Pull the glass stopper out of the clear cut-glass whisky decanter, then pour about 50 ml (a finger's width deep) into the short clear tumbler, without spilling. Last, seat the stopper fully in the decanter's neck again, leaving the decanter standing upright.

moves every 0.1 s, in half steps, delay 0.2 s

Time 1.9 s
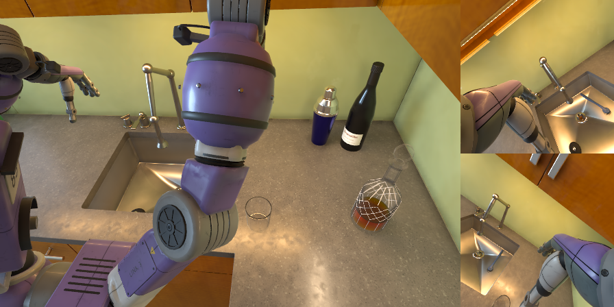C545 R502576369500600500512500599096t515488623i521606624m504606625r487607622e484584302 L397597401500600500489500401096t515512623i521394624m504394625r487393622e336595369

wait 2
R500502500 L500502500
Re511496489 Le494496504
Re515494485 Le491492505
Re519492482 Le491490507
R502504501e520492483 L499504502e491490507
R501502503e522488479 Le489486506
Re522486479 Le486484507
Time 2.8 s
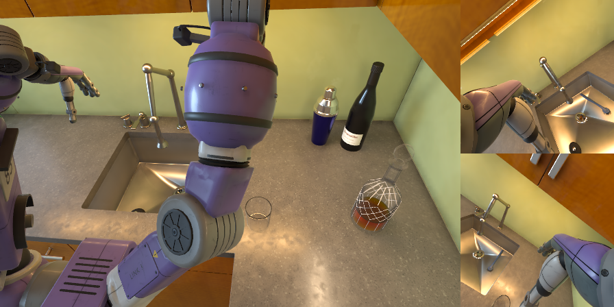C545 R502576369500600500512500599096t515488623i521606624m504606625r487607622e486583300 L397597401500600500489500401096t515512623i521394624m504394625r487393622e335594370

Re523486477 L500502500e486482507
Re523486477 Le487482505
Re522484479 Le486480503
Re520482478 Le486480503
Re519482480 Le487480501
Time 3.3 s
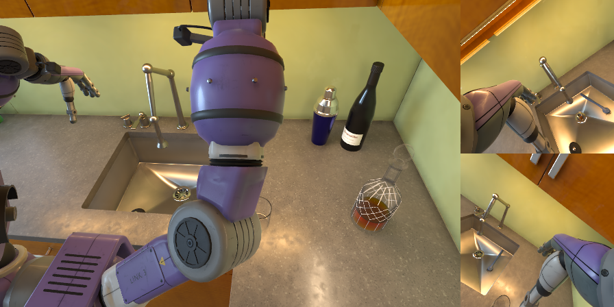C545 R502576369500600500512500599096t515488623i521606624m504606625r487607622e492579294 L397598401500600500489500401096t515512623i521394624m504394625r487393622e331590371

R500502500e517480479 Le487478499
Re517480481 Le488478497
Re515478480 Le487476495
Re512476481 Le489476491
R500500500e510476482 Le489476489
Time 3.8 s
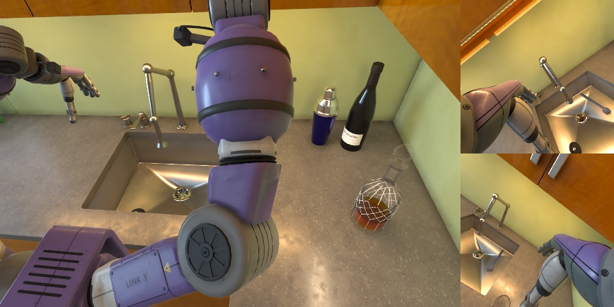C545 R502576369500600500512500599096t515488623i521606624m504606625r487607622e497574288 L397598401500600500489500401096t515512623i521394624m504394625r487393622e328584371

Re509476484 L500500500e492478488
R500498500e506480485 L500498500e494480489
Re505484489 Le496484490
L500500500
R501496498e500492494 Le498492495
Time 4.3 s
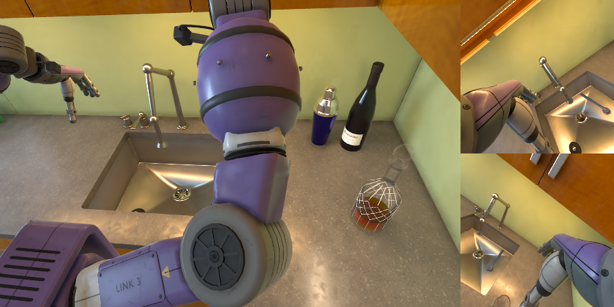C545 R502576369500600500512500599096t515488623i521606624m504606625r487607622e499568283 L397597401500600500489500401096t515512623i521394624m504394625r487393622e325577368

R501498498
hold
hold
hold
hold
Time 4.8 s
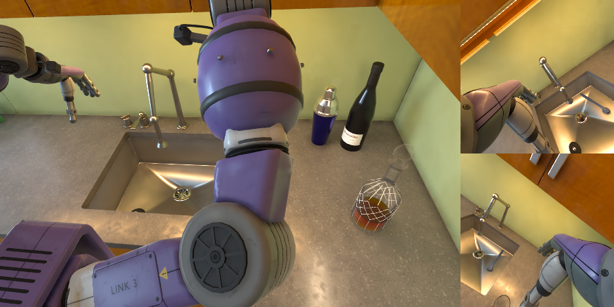C545 R502576369500600500512500599096t515488623i521606624m504606625r487607622e499566282 L397598401500600500489500401096t515512623i521394624m504394625r487393622e324576367

hold
Rt500497499i500504498m500501499
Rt500490495i500512494m500508496r500504498
Rt500482489i500517489m500516490r500512493
Rt501481487i500521485m500519487r500516490
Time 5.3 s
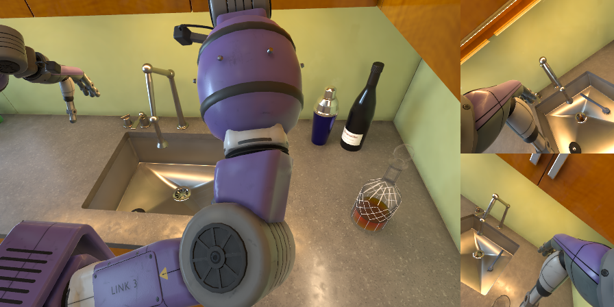C545 R502576369500600500512500599096t515486622i521606624m504607625r487607622e499566282 L397597401500600500489500401096t515512623i521394624m504394625r487393622e324576367

Rt500486488i500514488m500512490r500515489
Rt499493493i500508492m500509492
Rr500508493
Rt500499499
hold
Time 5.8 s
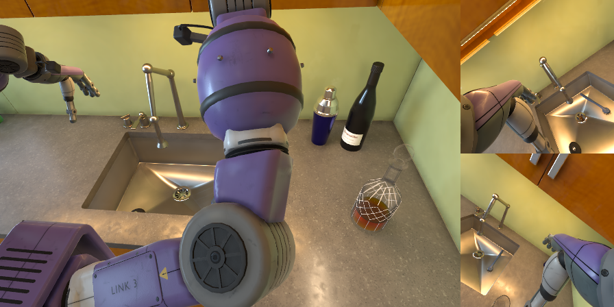C545 R502576369500600500512500599096t515464607i521629608m504629609r487626608e499566282 L397597401500600500489500401096t515512623i521394624m504394625r487393622e324576367

Lr500501500
Li501500500m501500500r500518501
Li502500500r500547490
Li502500500m502500500r502562461
Lr503542450
Lr502516459
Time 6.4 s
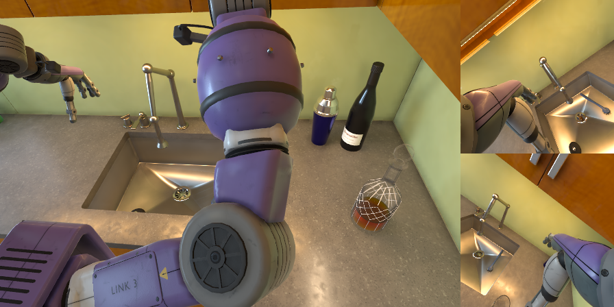C545 R502576369500600500512500599096t515464606i521630607m504630608r487631605e499566282 L397597401500600500489500401096t515512623i522395624m505394625r487417621e324576367

hold
Lr500500493
Rt500502502i500498502m500498502r500497502 Lt500498501i500505501m500502500
R509508495506504502500t500505505i500495505m500495505r500495505 L503500497499502497500t500493501i500508501m500508500
R519518491511510505500r500495504 L509502495497502492500t500489501i501507501m500512500
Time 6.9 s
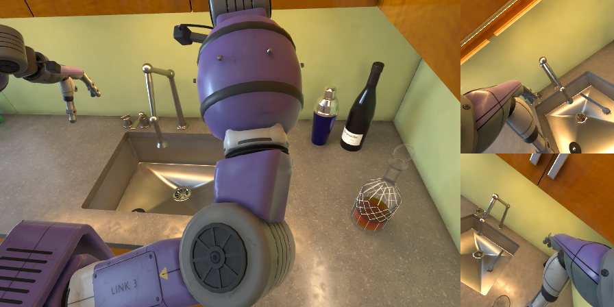C545 R502576369500600500512500599096t515464606i521630607m504630608r487631605e499566282 L397597401500600500489500401096t515512623i523394624m506394625r490460567e324576367

R530528485516516509500t500504503i500495504m500495504r500495504 L514502493496504490500t500493501i501505500m500505500
R538534481519522510500t500503502i500496503m500496503 L517502490497504488500t500495500i500505500m500505500
R543540481521524511500t500503502 L518504488495506487500t500491501i500505500m500505500r500500499
R543542481524524510500t500504502i500496502m500498501 L521506487492506483500t499500500i500501500m500501500r500501500
R543546481524526510500t500499499i500499500m500499500 L525506487491508481500t500501500m500501500r500500501
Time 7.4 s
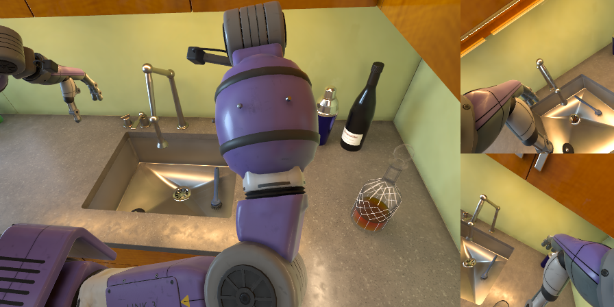C545 R507581367495599512523490597096t515469612i521623613m504624614r487624610e505580277 L400598400507600497486498401082t515502625i524405626m506404625r490460566e324578368

R545546482523526512500t500501500i500498501m500499500e500654556 L527506488493508480500r500500501
R545544480523524512500t500508505i500495503m500496502e484628543 L525506487493508480500
R544548477523526512500t500517508i500490504m500494502 L524506484491508479500
R545548476523528512500t501516508i500491504 L524508484491508479500
R547548476521526511500t500492495i500506497m500504498 L525508487491508481500
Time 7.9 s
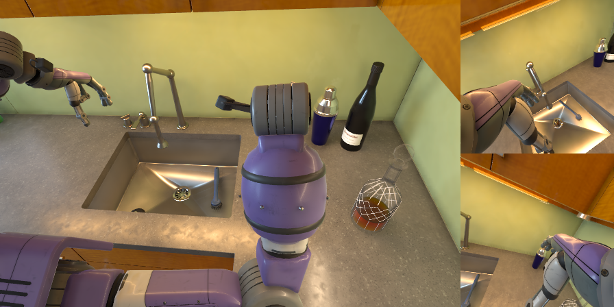C545 R519592363490593536546472584096t515473614i521619615m504621615r487623611e507618287 L407599396523597489479494402078t515500625i524407626m506407625r490460566e322583369

R546548478521526511500t500486493i500511495m500506498 L527506488491508481500
R546546478523526512500i500509496 L528506486493506480500
R544546477523526512500 L526508485493506480500
R544548477523526512500 L523508486491508479500
R543548479524526510500 L525508487491508479500
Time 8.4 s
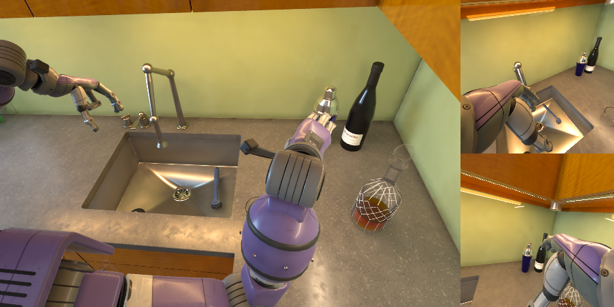C545 R531604358492580559568461562096t514473614i521621614m504622615r487623611e498643291 L415601391539590480471491405078t515500625i524407626m506407625r490460566e321590370

R543546481524526510500 L525508487491508479500
R541546480523526512500 L528508486491508481500
R541546480523526512500 L526508485493508482500
R543548481523526512500 L528508486493508480500
R543548481525526513500 L528508486491508479500
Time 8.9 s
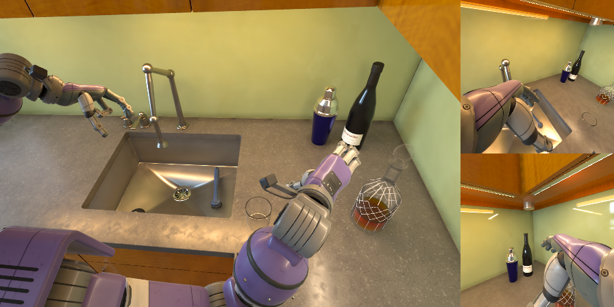C545 R542616353500564577584459534096t515473614i521622614m504622615r487623611e485659293 L422602387553579470462490408078t515500625i524407626m506407625r490460566e321599371

R542546483526528511500 L528510486491508479500
R540546482524528510500 L525508487491508479500
R540548482523526512500 L525508487491506479500
R540546482525526513500 L528508486491506481500
R542548483525526513500 L529510484491508481500e507532499
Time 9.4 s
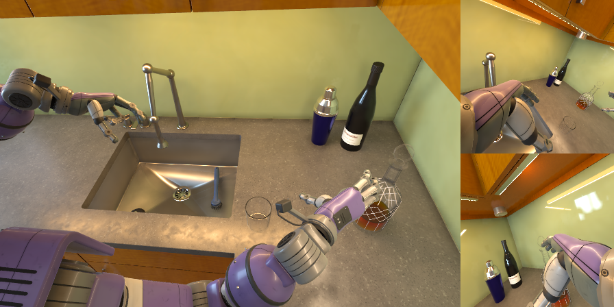C545 R554628348515546588593464503096t515473614i521622614m504622615r487623611e472668298 L430604383564566460453492412078t515500625i524407626m506407625r490460566e323609371

R542546483526526511500 L528508486493508480500
R541546485526526511500 L527510488493508480500
R539544486523526512500 L528508486491508479500
R539546484523528512500 L528510486491508479500
R540548487525528513500 L528508486493506482500
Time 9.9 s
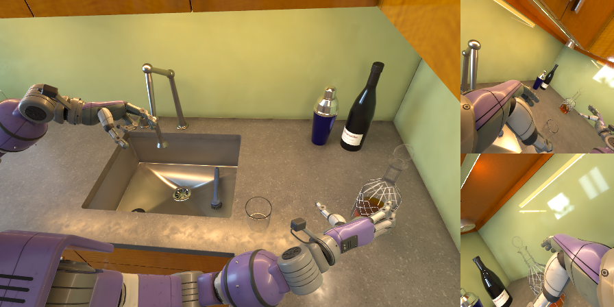C545 R566639343532527591594477474096t515473614i521622614m504622615r487623611e463671307 L438606379571550451446494416078t515500625i524407626m506407625r490460566e325618371

R546560493525526513500 L525508487493506482500
R548572501523524512500 L523506488494506482500
R543576512517518507500 L519506491495506487500
R534572523509512504500 L517504492494504489500
R525560524 L514504493496504490500
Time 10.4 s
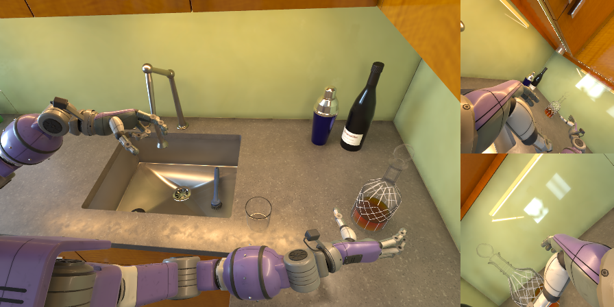C545 R578654340551511585586496449096t515473614i521622614m504622615r487623611e461668316 L445607375575534443440498420078t515500625i524407626m506407625r490460566e329628369

R516544520502502501500 L509504495497502492500
R509524510 L505502498
hold
hold
hold
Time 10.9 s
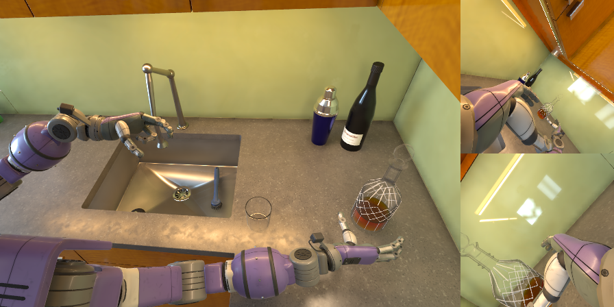C545 R585668345555508583583500445096t515473614i521622614m504622615r487623611e464669312 L448608373576526440438500422078t515500625i524407626m506407625r490460566e332633367

R511502520t500504503i500494504m500496504r500496504
R526504541t500505504
R537506561m500495504r500495504
R543506573t501507503i500496502m500498500
R541506572t501497498i500499501m500498501r500498501
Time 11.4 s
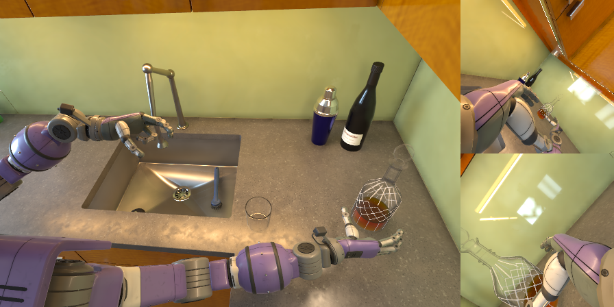C545 R588668351555508583583500445096t515476617i521617617m504619618r487620614e467666313 L448608373576526440438500422078t515500625i524407626m506407625r490460566e332633367

R535506560t500499499
R527506544t500508503i500494502m500495502
R520506526t500499500i500501500m500499500
R511504511499500502500t500498499i500502499m500501499
hold
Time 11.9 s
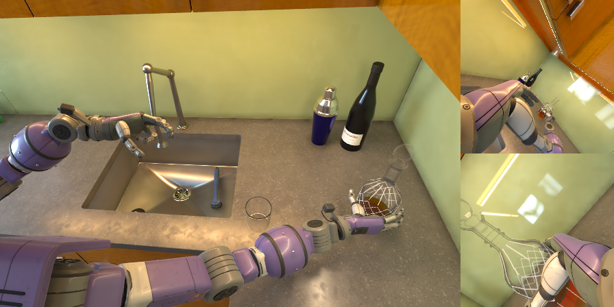C545 R598670367555508583583500445096t515482619i521612620m504614620r487617616e484654311 L448608373576526440438500422078t515500625i524407626m506407625r490460566e332633367

Rm500501500
hold
Rt500502502i500498502m500498502r500496502
Rt500505503i500496503m500495503r500494503
Ri500494503m500495503r500494503
Ri500493504m500495503r500495503
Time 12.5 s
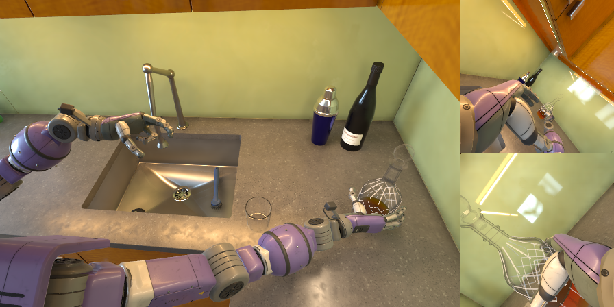C545 R599670367555509583583500445096t515478618i521615619m504616620r488616616e487650310 L448608373576526440438500422078t515500625i524407626m506407625r490460566e332633367

Rt500505503i500499501m500495503r500496502
Rm500495502r500496502
R498500504m500495501r500496501
Rt500501499i500498500m500495500r500496501
Ri500498500m500495500r500494500
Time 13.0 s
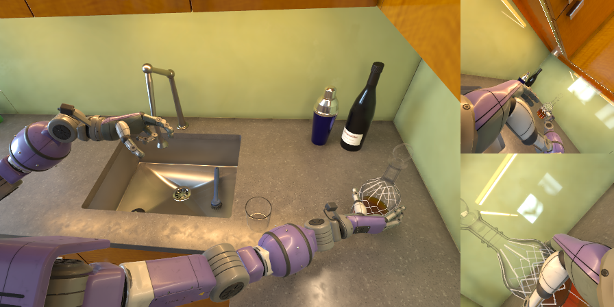C545 R599670367555508583583500445096t515482621i521613621m504607625r488608621e487650310 L448608373576526440438500422078t515500625i524407626m506407625r490460566e332633367

Rm500494500r500494500
Rt500499499m500494500r500495500
Rt500498499m500494500r500494500
Ri500499501m500499501r500497500
Rt500516504i500487504m500495500r500496501
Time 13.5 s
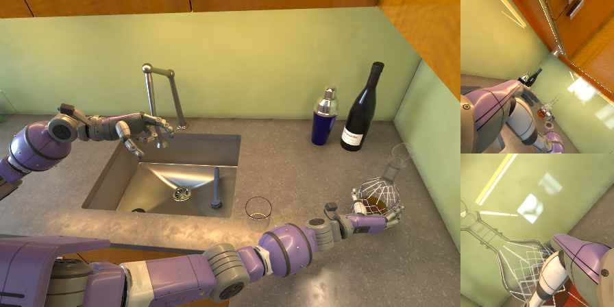C545 R599670367555508583583500445096t515483620i521610623m504599625r488600621e487650310 L448608373576526440438500422078t515500625i524407626m506407625r490460566e332633367

Rt501534506i500477506m500489501r500494501
Rt501546503i500471505m500484500r500491501
Rm500484499
Ri499474504
Ri499476503
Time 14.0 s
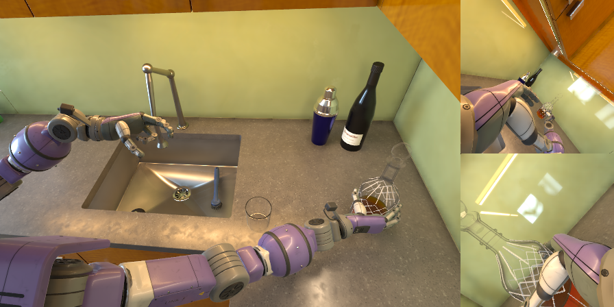C545 R599670367555508583583500445096t515488621i521603625m504596626r488597622e487650310 L448608373576526440438500422078t515500625i524407626m506407625r490460566e332633367

Rt501544501r500491501
hold
R500498504
R498480506
R494460504t500540500i500474504m500481499r501489501
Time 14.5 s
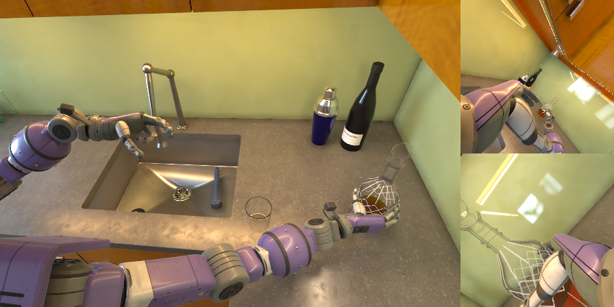C545 R598670367555508583583500445095t515490623i520602625m504598625r487599622e487651310 L448608373576526440438500422078t515500625i524407626m506407625r490460566e332633367

R490442498
R489440491 L494498500
R490464493
hold
hold
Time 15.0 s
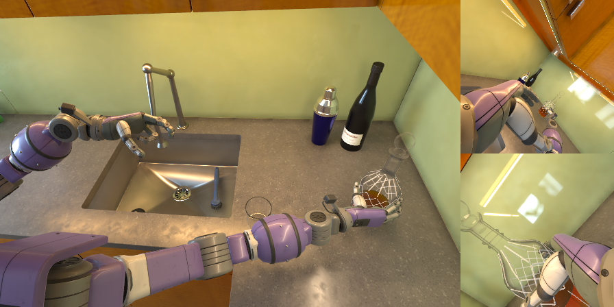C545 R597663368555509583584500445096t514491623i520605624m503600625r487601621e478652322 L448608373576526440438500422078t515500625i524407626m506407625r490460566e332633367

hold
L496500498
Rt503537501
R499494497
R497494497
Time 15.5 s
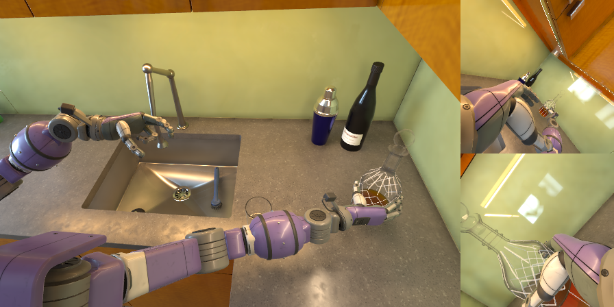C545 R596660368555509583583500445096t513491623i520604624m503600625r487601621e477652324 L448608373576526440438500422078t515500625i524407626m506407625r490460566e332633367

hold
R498494499
hold
hold
R484488497500496500500
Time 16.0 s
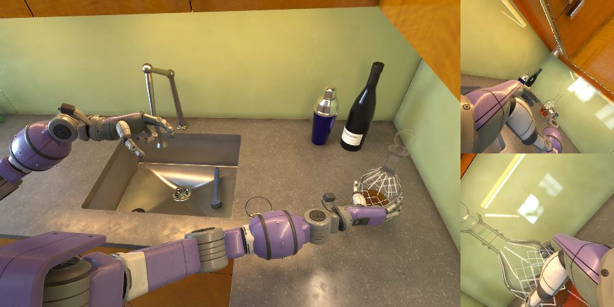C545 R596660367555509583583500445096t513491623i520605624m503600625r487601621e477652324 L448608373576526440438500422078t515500625i524407626m506407625r490460566e332633367

R465478496500490500500
R448470495500484500500t503537501i500471505m502479500r501487502e453514530
R436464492500478500500e450516525
R423458491500474500500e447520517
R413452489503470499500e449524509
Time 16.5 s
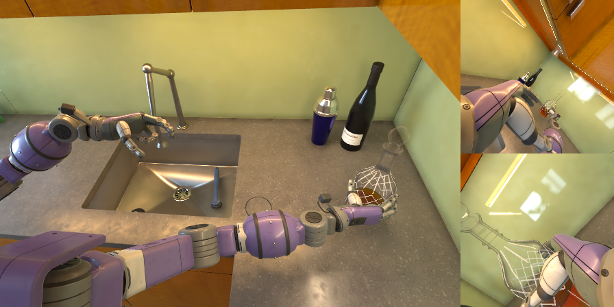C545 R590657367549509587587500451096t513491623i520605624m503600625r487601621e471654328 L448608373576526440438500422078t515500625i524407626m506407625r490460566e332633367

R406450491503468499500
R406448491503468499500
R405450493502468501500
R405454493502466501500
R403464494501464498500t502536501i500469505r502488502
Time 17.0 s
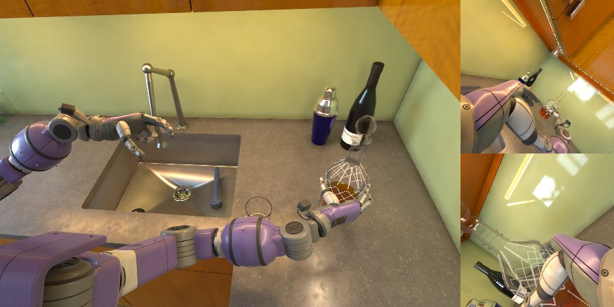C545 R569647365528508596596501472096t514490623i520606624m503600625r486601621e458660330 L448608373576526440438500422078t515500625i524407626m506407625r490460566e332633367

R401472493501462498500e478522480
R399482492503460499500e478522480
R401490493503460499500e478524475
R401496493502460501500e477524473
R398496494502460501500e477520477
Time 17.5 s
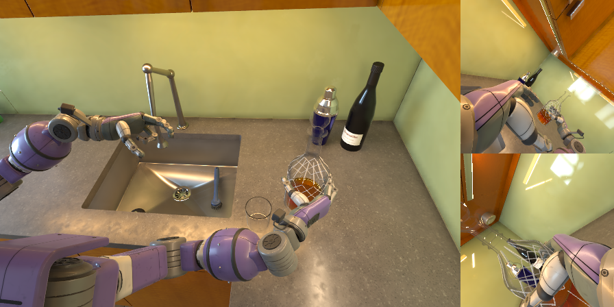C545 R540638363494507600600501506096t514490623i520605624m503600625r487601622e451666326 L448608373576526440438500422078t515500625i524407626m506407625r490460566e332633367

R401496493503462499500e478518480
R398496494502460501500e476518479
R400494495502460501500t502535501e480522465
R400498495501462498500e480532439
R398506494501462498500e478538419
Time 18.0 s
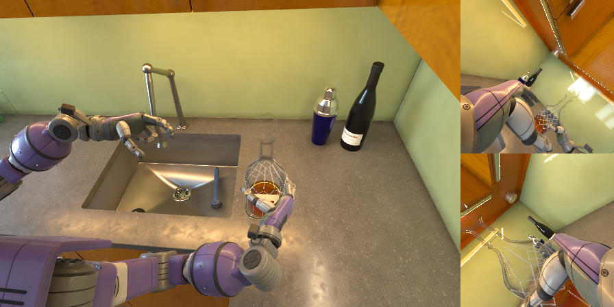C545 R515638362464506593593500536096t513490623i520605624m503600625r487601622e444672320 L448608373576526440438500422078t515500625i524407626m506407625r490460566e332633367

R398514494502462501500e469528435
R407532493501466503500e454516459
R417552495502472501500e443510471
R425566497502476501500e437508474
R436570497502480501500e443504476
